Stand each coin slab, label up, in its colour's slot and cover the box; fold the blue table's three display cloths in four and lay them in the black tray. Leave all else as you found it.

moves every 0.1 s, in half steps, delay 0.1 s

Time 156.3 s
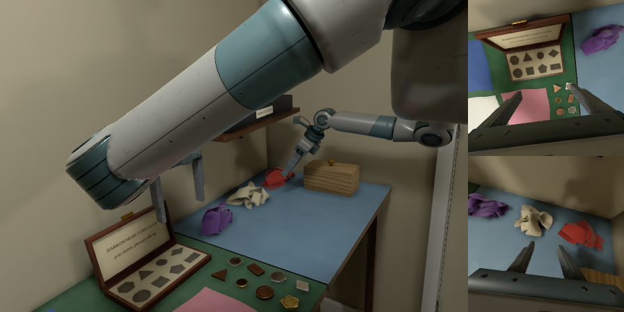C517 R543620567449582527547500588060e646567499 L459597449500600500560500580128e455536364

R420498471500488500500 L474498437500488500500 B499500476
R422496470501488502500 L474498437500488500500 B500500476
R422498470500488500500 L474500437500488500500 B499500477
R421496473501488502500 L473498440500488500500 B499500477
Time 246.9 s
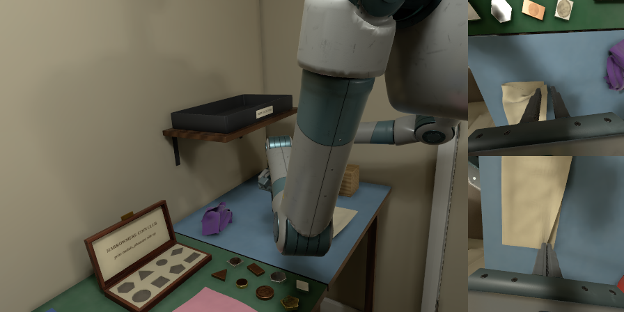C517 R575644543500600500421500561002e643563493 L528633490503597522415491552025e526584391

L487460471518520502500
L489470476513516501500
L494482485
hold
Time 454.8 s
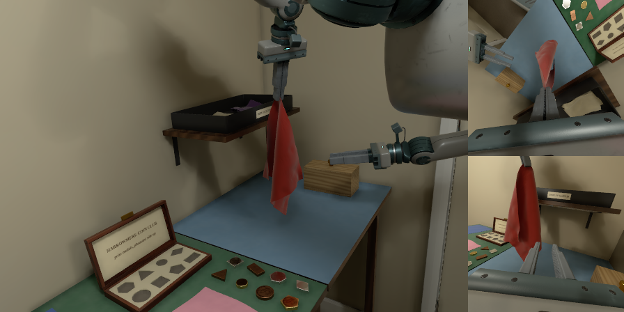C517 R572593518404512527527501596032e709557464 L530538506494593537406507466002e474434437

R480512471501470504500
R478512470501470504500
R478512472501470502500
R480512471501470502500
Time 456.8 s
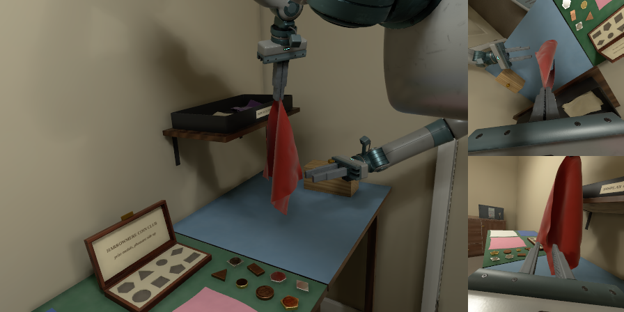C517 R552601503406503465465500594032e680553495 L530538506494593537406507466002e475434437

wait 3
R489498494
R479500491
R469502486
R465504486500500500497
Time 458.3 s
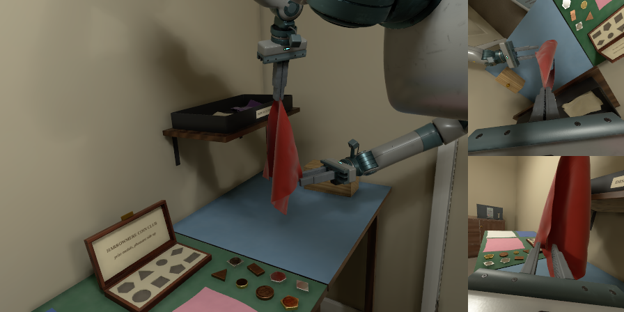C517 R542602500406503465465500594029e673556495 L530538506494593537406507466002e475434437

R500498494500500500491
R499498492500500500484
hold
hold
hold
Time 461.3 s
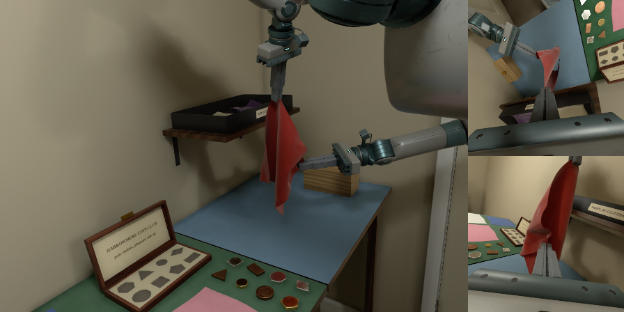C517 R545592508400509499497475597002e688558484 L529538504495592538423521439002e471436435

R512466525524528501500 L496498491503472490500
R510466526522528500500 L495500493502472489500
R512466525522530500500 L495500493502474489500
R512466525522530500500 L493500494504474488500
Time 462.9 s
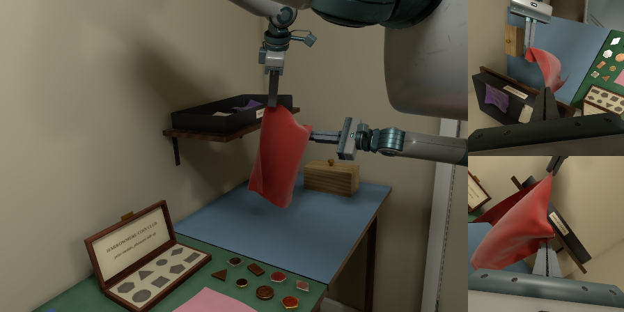C517 R552572525416500555539429559002e686575454 L525542500493591540483538409002e465444432

R502490516514496475500e525444598 L490524485501468487500
R502488516516496475500 L489524483501466487500
R502490516516496475500 L492524484501466485500
R504490516516496475500 L492524484501466485500
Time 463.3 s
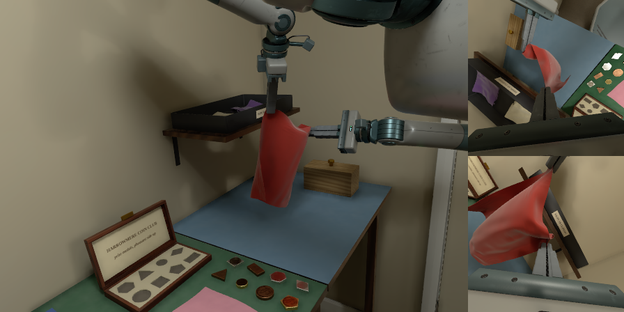C517 R553570529416508553527420554002e691566469 L523546498493592539504539408002e462449432

R504490516514496475500 L490524485501468487500e485528495
R504488516514496475500 L490524485501468487500e484526493
R503488518514496475500 L491524482501468487500e487528494
R503490518516496475500 L492524484501468487500
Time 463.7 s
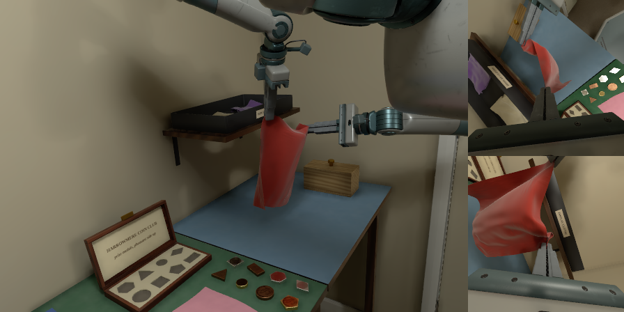C517 R553569532417516553513413547002e693557482 L522551496494592538526538411002e459454431

R502488516516494475500 L490524485501466487500
R504490516516496475500 L490526485501466485500
R504488516514496475500 L490524485501468485500
R504490516514496475500 L492526484501468485500
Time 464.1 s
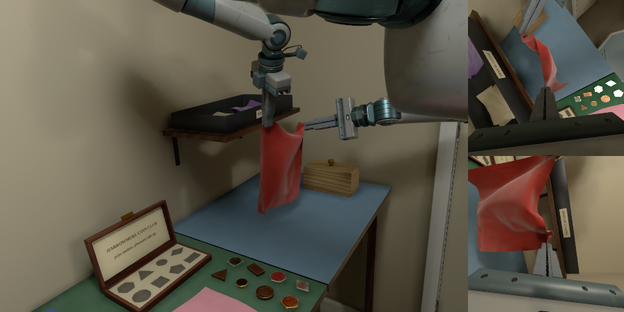C517 R554567535418523553499408539002e694548492 L520555494494593537545536418002e457459429

R502488516514496475500 L490524485501468487500
R503488518514496475500 L490526485501466487500
R503488518514496475500 L490524485501466487500
R504488516515496477500 L492524484501468487500
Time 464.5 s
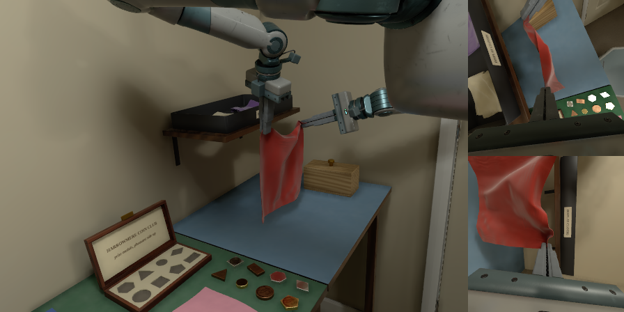C517 R555566539421531553484406531002e693540499 L518560492494593536563531429002e454465427

R503490514514496480500 L492520486502472489500
R504492509511498483500 L495516487501480491500e493518492
L497508493500488496500
L499502496501494497500
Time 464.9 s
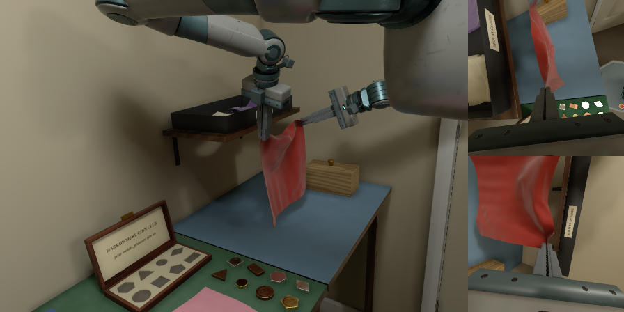C517 R555564542424536554472407523002e691534505 L517564490495593536576527441002e452470425

hold
L501498497
R499498498
hold
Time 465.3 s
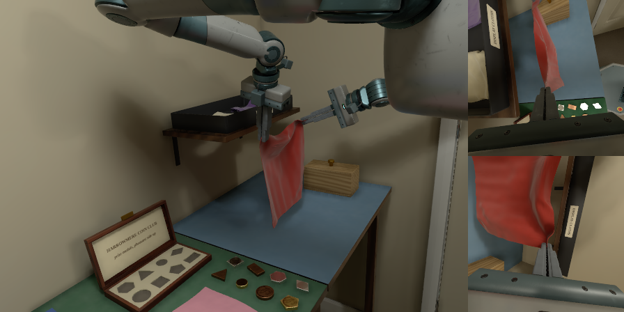C517 R555564542425537554470407523002e691534505 L517564490495593536578526443002e452471425

hold
hold
hold
hold
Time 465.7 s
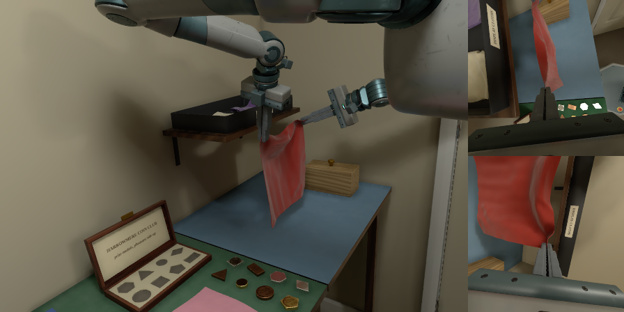C517 R555564542425537554470407523002e691534505 L517564489495593536578526443002e452471425

hold
hold
hold
hold
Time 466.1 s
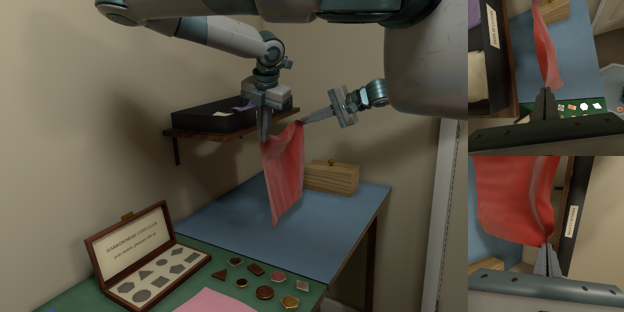C517 R555564542425537554470407523002e691534505 L517564489495593536578526443002e452471425

hold
hold
hold
hold
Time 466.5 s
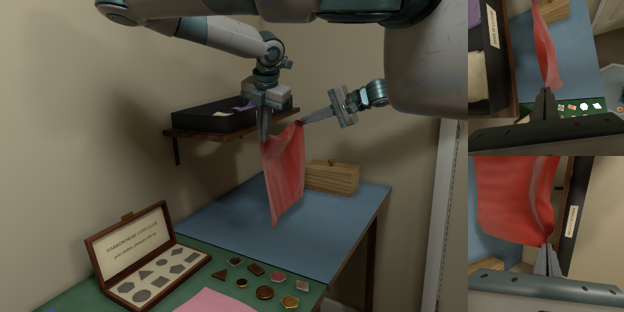C517 R555564542425537554470407523002e691534505 L517564489495593536578526443002e452471425

hold
R508506493499500498500 L505506492
R515516488498500494500 L514516486
R527528481495500491500 L526530477
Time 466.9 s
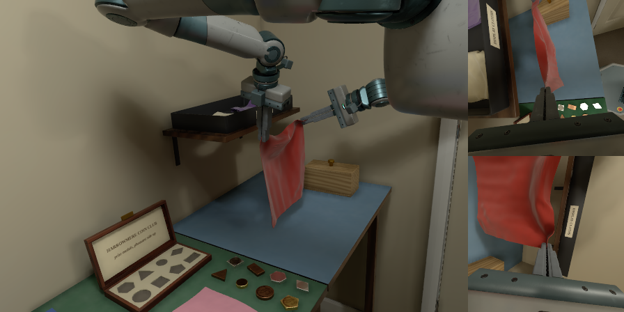C517 R555564542425537554470407523002e691534505 L517564489495593536578526443002e452471425

R534538476493500488500 L532538473
R540544472493498488500 L538542470
R542544471491498487500 L541544467
R544544470491500487500 L543544466
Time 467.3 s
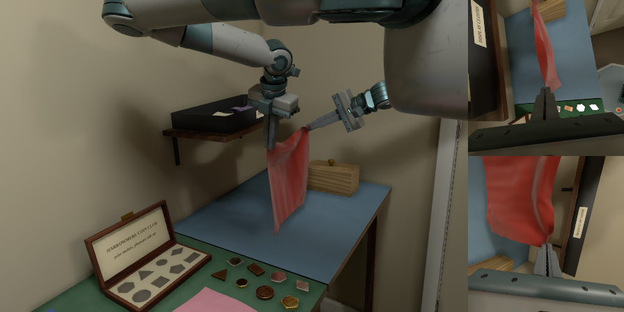C517 R560570539427544553465410526002e694533504 L522570485495593536578526443002e453477428

R545542468490500485500 L544544464
R547542465490500485500 L546542463e522544528
R548540464490500485500 L548540462
R550540462490500485500e523480498 L550540462
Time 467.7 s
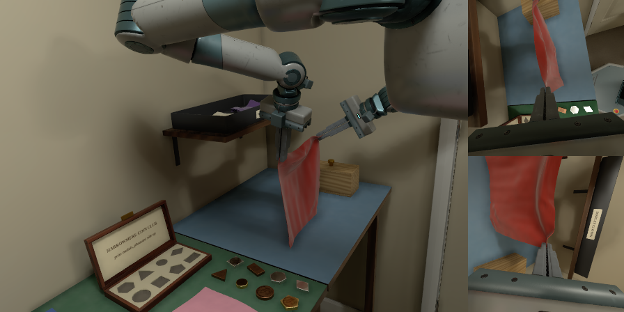C517 R568578534431552550458415531002e699530502 L529578480495593536578526443002e457485433

R551540461490500485500 L551540461
R550538462490500485500 L550540462
R550542464490500485500 L550540462
R548544462491500487500 L550544462
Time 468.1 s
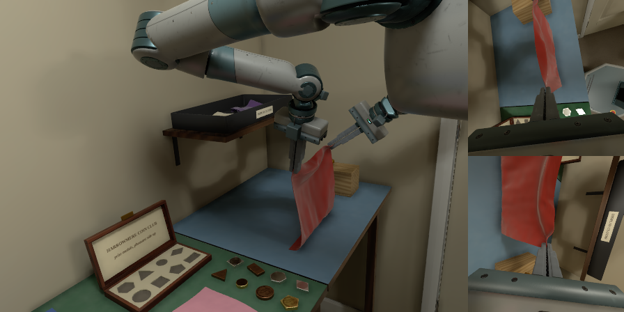C517 R577585527436561546451421536002e703528501 L538585474495593536578526443002e462494438

R546546463491500487500 L548546464
R545546466491500487500 L545548466e538556522
R543548466491500487500 L543550466
R541552467491500487500 L541550467
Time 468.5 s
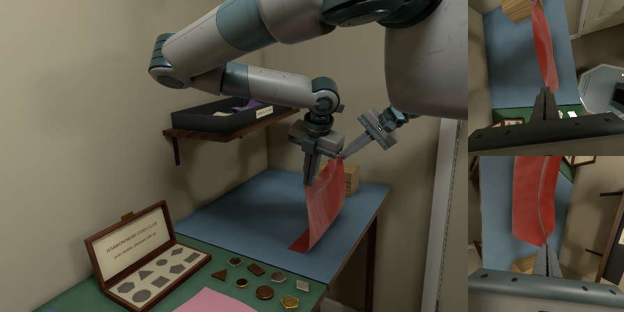C517 R585593522441568543445427540002e707526499 L546593468495593536578526443002e469505442

R541554467491500487500 L541552467
R540554470491500487500 L539552468
R540554470491500487500 L540554470
R541554467491500487500 L540554470
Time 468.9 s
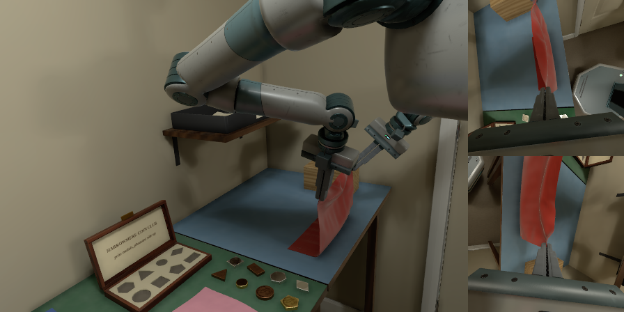C517 R592602516446575539440434544002e709527497 L553602463495593536578526443002e475516444

R542552469491500487500 L541554467e541558501
R540552470491500487500 L541552467e541554501
R540552470492500486500 L540552470e539550500
R532544473494500490500 L535544474
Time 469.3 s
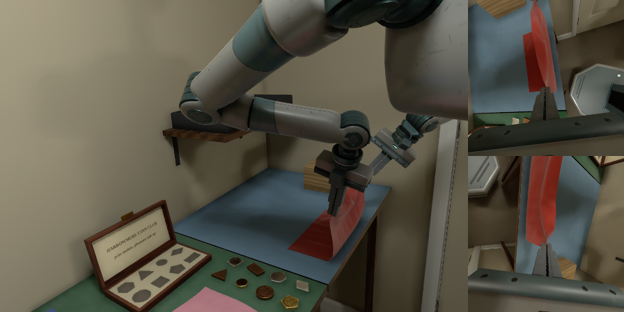C517 R599612512452581534435441548002e710527496 L560612458495593536578526443002e483526444

R526532477495500491500 L524534480
R514518486 L514520486
R507508491 L505508492
hold
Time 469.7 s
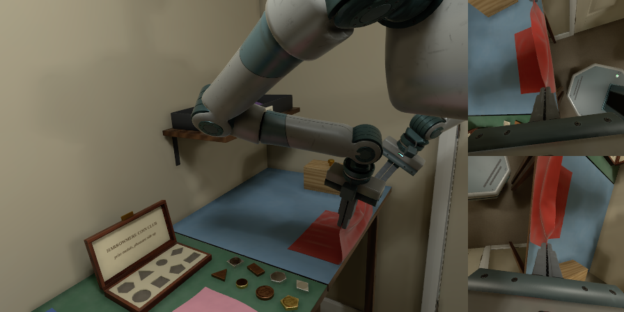C517 R604619508456584531432446550002e710528495 L565619454495593536578526443002e488533443

hold
hold
hold
hold
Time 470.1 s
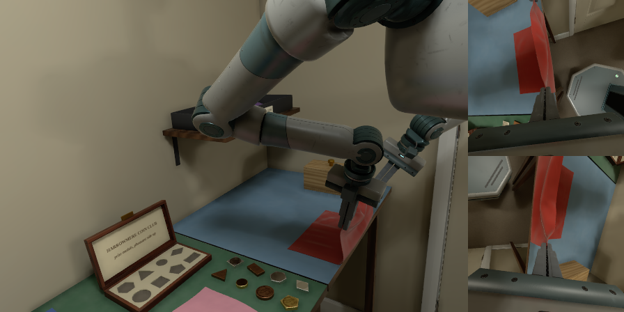C517 R604619507457585531432447550002e710528494 L565619454495593536578526443002e488533443

R499498498
hold
R496498501499500498500 L496498500499500498500
R491496505496500495500 L489496504497500497500
R483494511493500488500 L481496512495500493500
R474492516489500483500 L472494517494500490500
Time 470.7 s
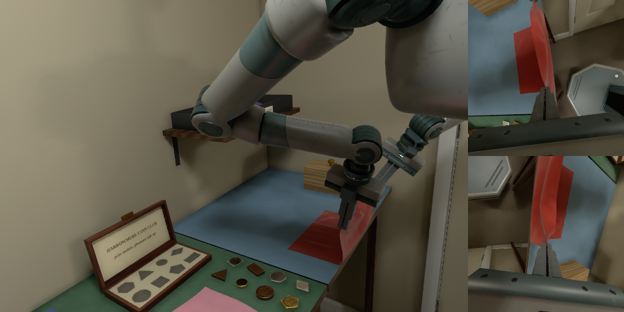C517 R604619508457585530431448551002e710528495 L564619454496593536578525443002e487533443

R469496520485498478500 L466496522493500488500
R466498522484498476500 L460498524491500487500
R466504522484500476500 L462506523491500487500
R466510522485500478500e421502545 L464512524490500485500e452460482
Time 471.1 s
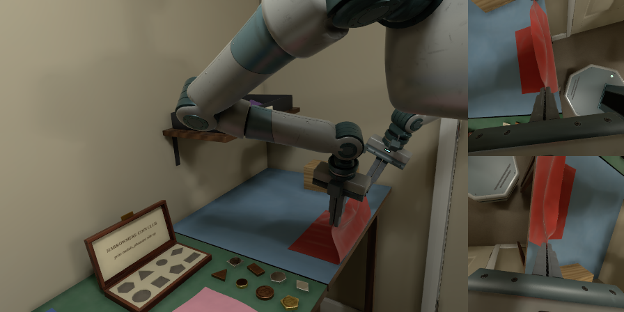C517 R599619512467592523426460554002e701529502 L559618458501595531579518442002e478527440

R467520521485500478500 L466520522489500487500
R466526522485500478500 L464526523489500487500
R466530522485500478500 L464530523489500487500
R466532522485500478500 L464532523489500487500
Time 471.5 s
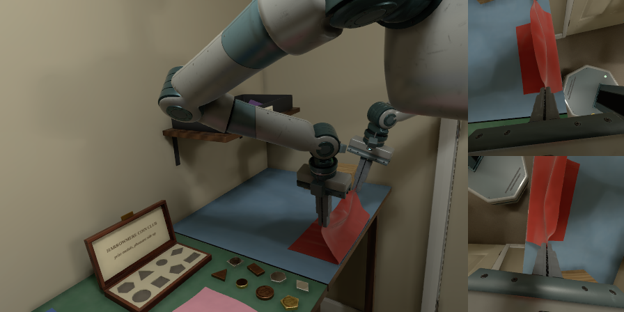C517 R593622516479597514422475557002e688530509 L553622462509597525580508441002e471521437

R464532523485500478500 L464534523489500487500
R464532523485500478500 L464534523489500487500
R466532522485500478500 L466534522489500487500
R467532521485500478500 L467534521489500487500
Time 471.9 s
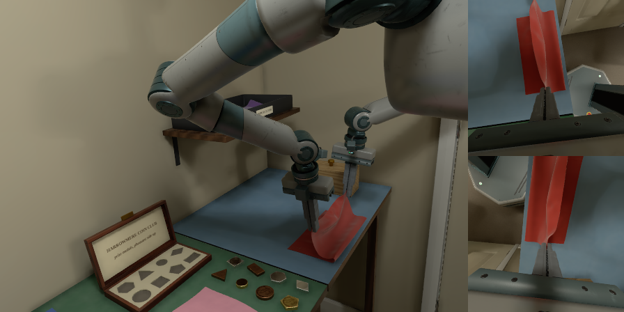C517 R587628520492600505419491558002e673532514 L547628467516597518581498441002e467518434

R472532517488500481500 L470532518489500489500e494504490
R477528513489500483500 L476530516490498491500e496512489
R480526510492500486500 L481528512491498493500
R484526508493500488500 L484526508493500494500e504512499
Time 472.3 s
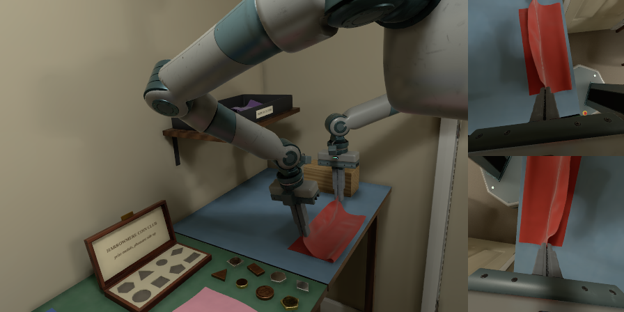C517 R582634524504600496419505558002e658534516 L542634471522597511580488441002e466518433

R487528509493500488500 L486526508493502494500e506522493
R487530509491500488500 L486528508492500495500e505524492
R487528509491500488500 L487528509491500493500
R486528508491500488500 L487528509491500493500
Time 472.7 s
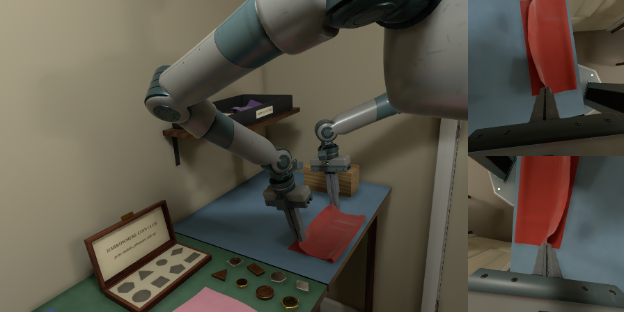C517 R580639526511599491420514558002e648537515 L539639472526596506580482442002e466521432

R486524508493500488500 L488526507493500494500
R490520506495500491500 L489520504494500496500
R494512502497500493500 L493512503
hold
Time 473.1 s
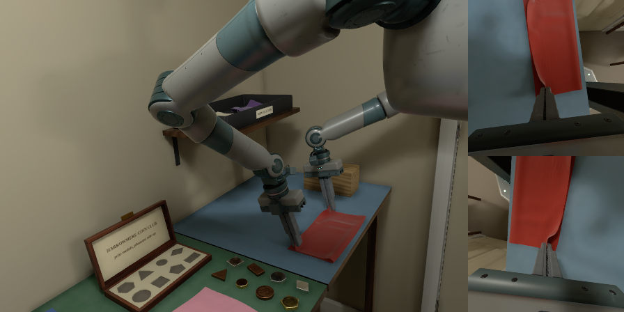C517 R577644528518597486421523557002e638539513 L537644474529596501579477443002e468523432

R499500498
hold
hold
hold
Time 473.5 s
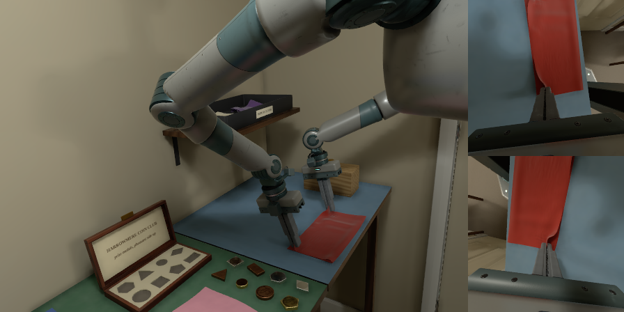C517 R577645528520597486421524557002e635540513 L536644475530596501579476443002e468523432

hold
R501498497501500502512 L501498497500500500512
hold
hold
hold
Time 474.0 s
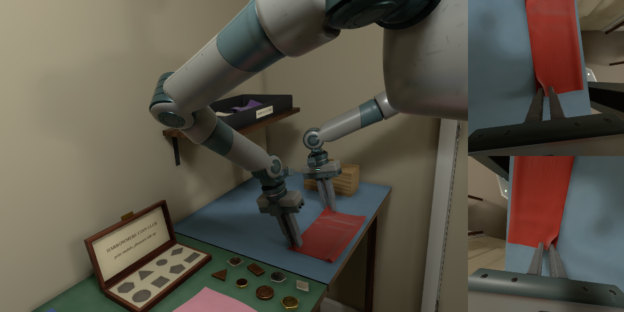C517 R577645528519597486421524557014e636540513 L536644475530596501579476443014e468523432

R502498499500500500508 L501498497500500500508
R500498500 L499500498
R498498501500500500504 L497500499500500500504
R494490502 L496490501
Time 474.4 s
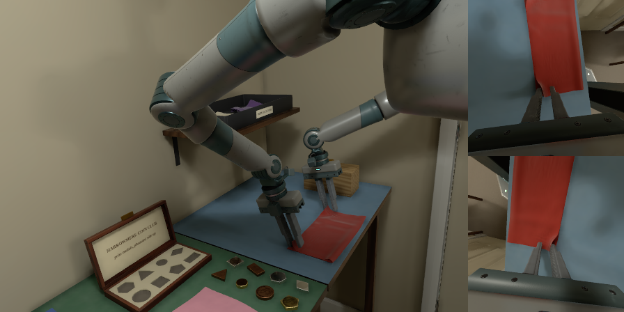C517 R577645528519597486421524557026e636540513 L536644475530596501579476443026e468524432

R493476503 L493478503
R493462503503500501500 L491462505
R494450500504500505500 L492452507
R495456498504500505500 L498458505
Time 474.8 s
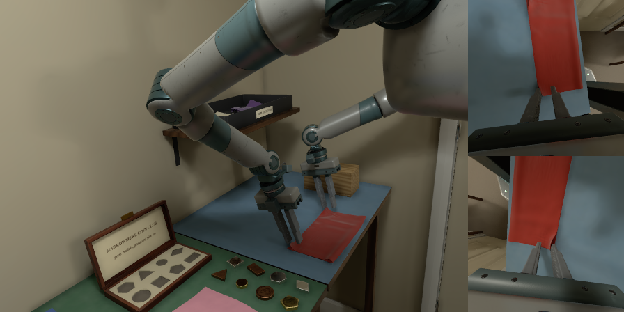C517 R575641529518597486421523557026e636538514 L535641476530596501579476443026e467522432

R499470498501500504503 L499474503500502500503
R499488496501500502500
hold
R499498498
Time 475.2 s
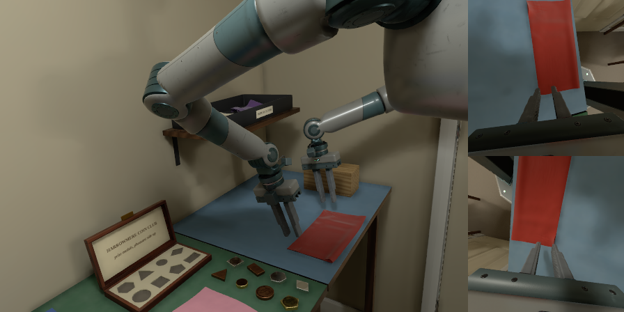C517 R575636529516598488421520557029e639536516 L535636476530596500578476443029e465518432

R501498497 L501498497
hold
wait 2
L501498497500498500500
R502498495500504500500 L502498499498496501500
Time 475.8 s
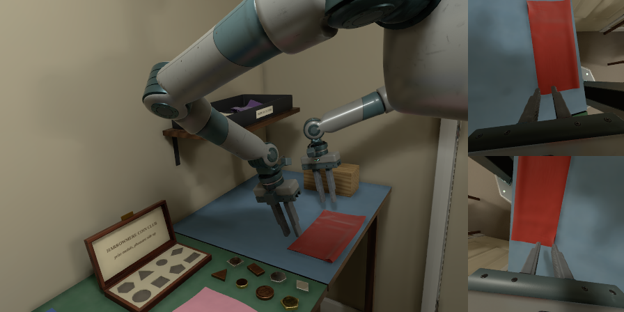C517 R575636529516598488421520557029e639536516 L535636476530595500578476443029e465518432

R503498490503508501500 L503498501494492502500
R505496485503516503500 L504496505492486501500
R506496483506520504503e522500500 L505496509490482502503e515498518
R507496480506524504500e523500500 L507496508488480502500
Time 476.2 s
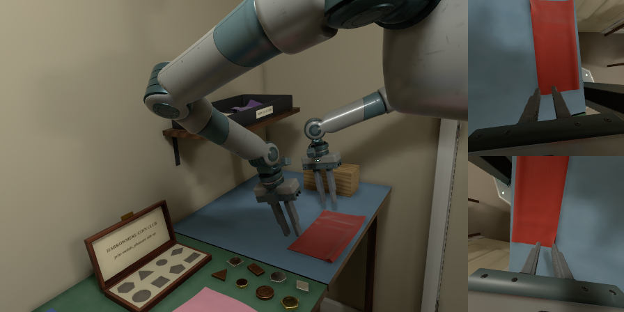C517 R575636528515598488423519561029e641536515 L535636477529596499581475447029e466518433

R507496478506524504500 L508494510486478503500
R508496477506524504500 L505496509486478503500
R506494476504524505503 L505494509488478502503
R508496476504524505500 L505494509488478502500
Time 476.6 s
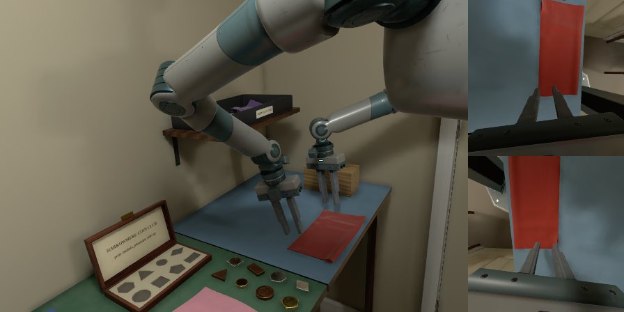C517 R576636525511599490432515572032e646537515 L536636479528596495587473459032e469518436

R508496477506524504500 L505494509488478502500
R508496477506524504500 L507494508488478502500
R507494478507524506503 L507496508488480502503
R508496477507524506500 L507496508486480503500
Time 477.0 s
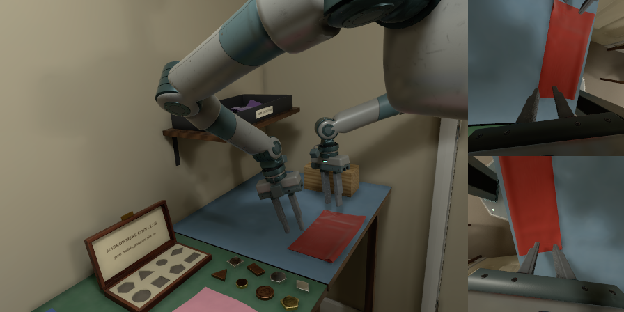C517 R577635521507599492443511581035e651538514 L537635481527596492592471473035e471518438

R507496478506524504500 L507496508486478503500
R507496478506524504500 L508494510486478503500
R507496478506526504504 L508494510488478502504
R508496476504524505500 L505496509488478502500
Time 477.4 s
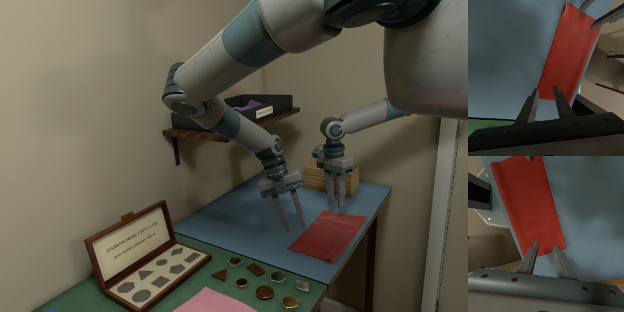C517 R579635518503600495455506589038e656539513 L538635482527596488595472487038e474519440

R506496476504524505500 L505496507488478502500
R507496478506524504500 L507496508488478502500
R505498479506524504503 L507496508488478502503e522504519
R503498480507524506500 L507496508488478502500
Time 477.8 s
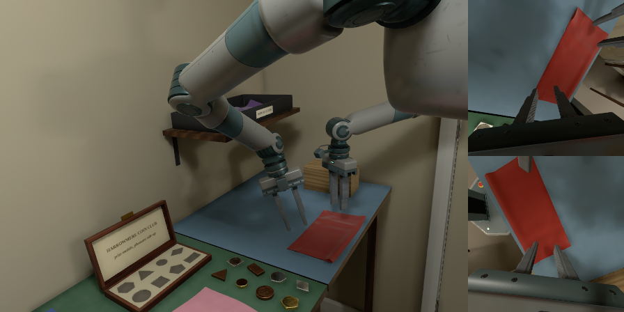C517 R580635514500600498468502595042e661541511 L539634484527595484596473502042e476520442

R502500478506524504500 L508496510488478502500
R503500473504526505500 L511498511489478504500
R503500473504526505503 L513500512489478504503
R502500471502526506500 L514500514491478504500
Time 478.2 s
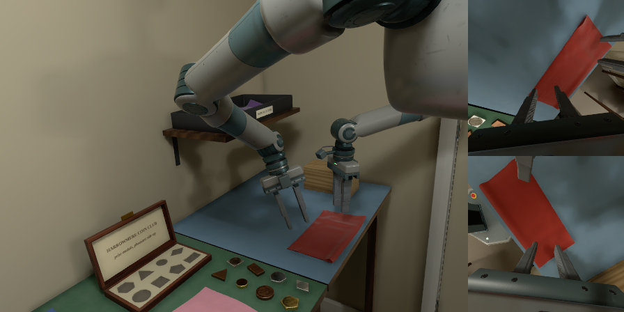C517 R580635511497600501483498598045e664543509 L541634486528594481595475517045e480520445

R500502472500524504500 L517500515493476505500
R497504471500524504500 L517502515493476505500
R497504469500524504503 L517504515493476505503
R497504469500526506500e506514487 L517504515491476504500
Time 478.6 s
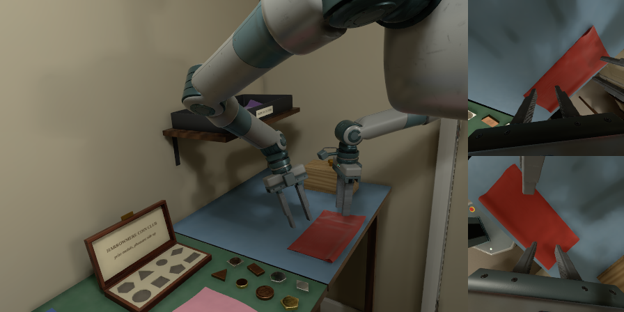C517 R580635506494600502498497600048e666546506 L543634489528594480593479531048e483521447

R497506471500526506500 L518504514493476503500
R496506472500526504500 L518504514493476505500
R495506470500524504504 L518506512493476505504
R494506468501524504500 L518506514493476505500
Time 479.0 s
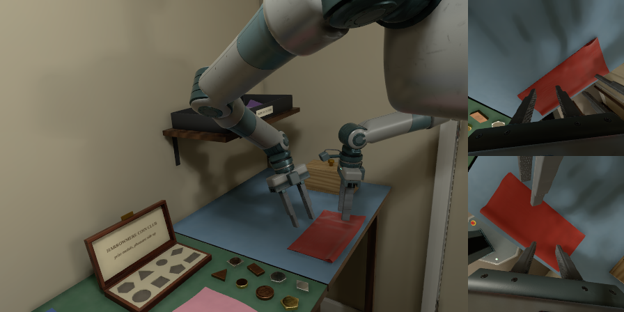C517 R580637501492600504513497599051e668549503 L546636492529593479588483545051e487523449

R495506470502526506500 L518506514491476505500
R495506470500526506500 L517504515493476505500e529506514
R496504472500526504503 L518504514493478505503e532506516
R495506470500524504500 L516504513493478503500e531506514
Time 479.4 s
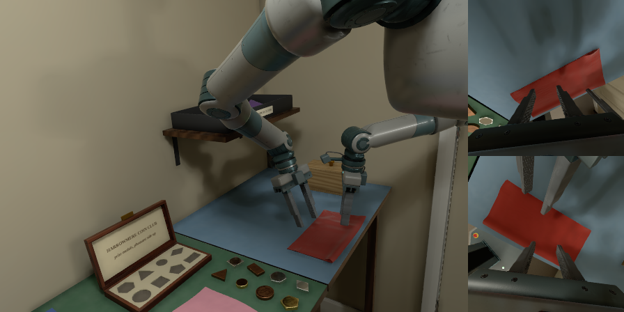C517 R579638497489599505528498596055e669553499 L550637495529593479581488558055e492524451

R495506470500524504500 L518504514493476503500e530510512
R495506470502524506500 L518504514493476505500
R495504470502526506503 L518504514493476505503
R495506470500526506500 L518504514491476505500
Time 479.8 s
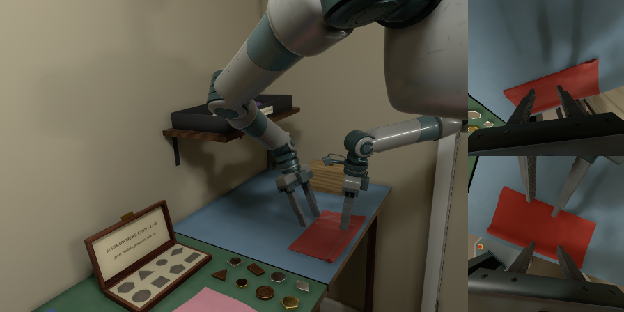C517 R578639492487599507542499591058e669557495 L553638498530593478572493569058e497525453

R496506472500526504500 L516504513493476503500
R497506475500520504500 L515504511493480503500
R495504481501516502500 L512502508494486502500
R496512489501510502500 L506500504499492503500
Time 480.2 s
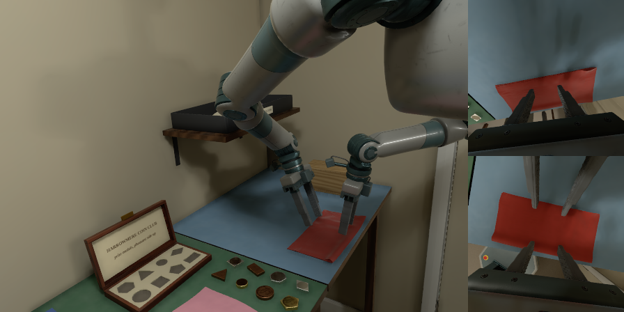C517 R577640487486599509555500583061e670561491 L556639500531593478562498579061e501527454

R495520493 L503498501501496502500
R497526497
R499524496 L499498498
R499520498
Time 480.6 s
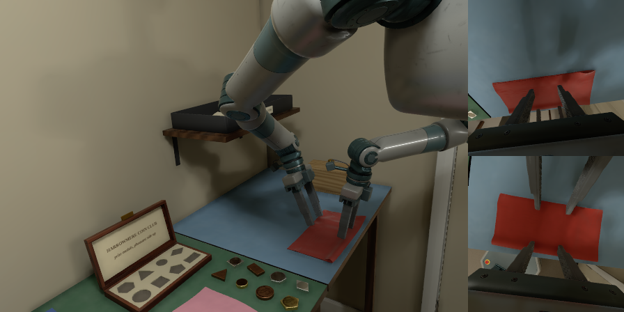C517 R576644486485598510559501581061e669563488 L557639501530593478559500581061e503527455

R499514498
R499508498
R499504498
hold
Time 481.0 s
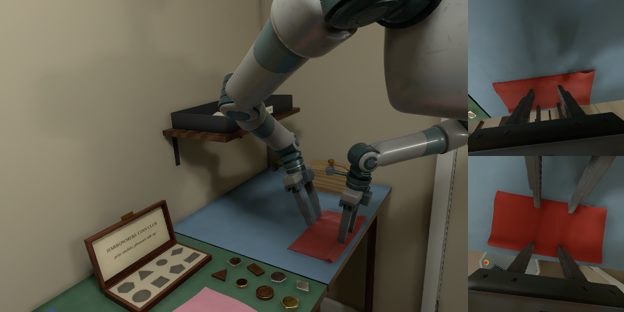C517 R576647486485598510559501581061e669564487 L557639501530593478559500581061e503527455

hold
R499502498500500500494
hold
hold
hold
